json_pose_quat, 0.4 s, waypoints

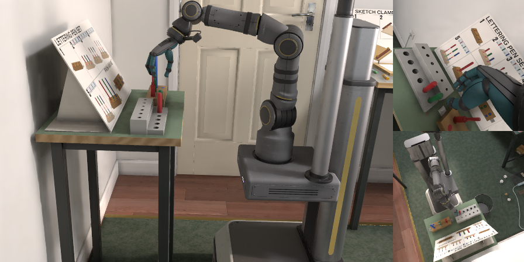R 460 55 131, 0 0 -100, 95 32 0, 24, tips 12 21 104, 18 58 105, 3 58 105. Base. Camera 371 1404 472, -2 -93 -37, -100 1 4
{"arm": {"position": [0.460, 0.055, 0.131], "rotation": [0.001, 0.582, 0.813, -0.001], "gripper": 0.024, "thumb": [0.012, 0.021, 0.104], "index": [0.018, 0.058, 0.105], "middle": [0.003, 0.058, 0.105]}, "base": [0.000, 0.000, 0.000]}

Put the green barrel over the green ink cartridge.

{"arm": {"position": [0.460, 0.061, 0.079], "rotation": [0.004, 0.576, 0.817, -0.003], "middle": [0.003, 0.057, 0.105]}}
